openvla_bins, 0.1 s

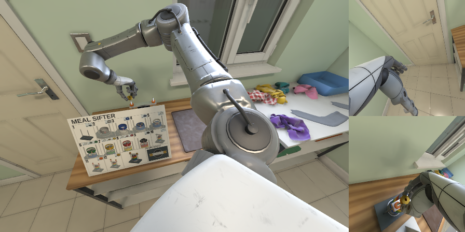R -253 -108 652, 0 71 71, 64 -54 54, 21, tips 15 32 134, 26 69 135, 6 69 135, -11 47 60. L -620 292 66, 0 71 71, 78 44 -44, 104, tips 9 10 133, 25 -112 135, 6 -113 135, -11 -113 131. Base. Head -51 45. Camera 626, 0 -71 -71

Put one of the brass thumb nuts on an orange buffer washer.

128 128 128 128 128 128 16 128 128 128 128 128 128 128 128 128 128 128 128 128 128 128 128 128 128 255 128 128 128 128 128 128 128 128 128 128 128 128 128 128 128 128 128
